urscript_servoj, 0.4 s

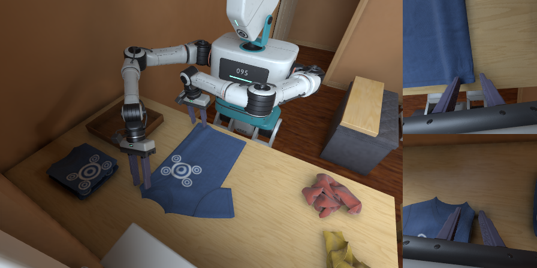R joints 99 37 -106 82 -87 50 -134, 643 -148 32, 41 30 -86, 6 -95 -30, 45. L joints 99 -17 -94 89 -74 87 -75, 250 -141 27, -11 8 -99, 0 -100 -8, 49. Torso joints 203. Base. Camera 880 241 690, -61 -36 -71, -51 86 0
servoj([1.7216, 0.6484, -1.8467, 1.4310, -1.5103, 0.8783, -2.3465]) # right
rq_move(166) # right
servoj([1.7252, -0.2986, -1.6327, 1.5493, -1.2908, 1.5198, -1.3109]) # left
rq_move(157) # left
set_torso([0.203])
set_base([0.000, 0.000, 0.0000])

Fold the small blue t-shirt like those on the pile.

servoj([1.7306, 0.6662, -1.8393, 1.4307, -1.4940, 0.8929, -2.3713]) # right
rq_move(155) # right
servoj([1.6989, -0.3064, -1.6096, 1.5354, -1.3167, 1.5495, -1.3077]) # left
set_torso([0.204])
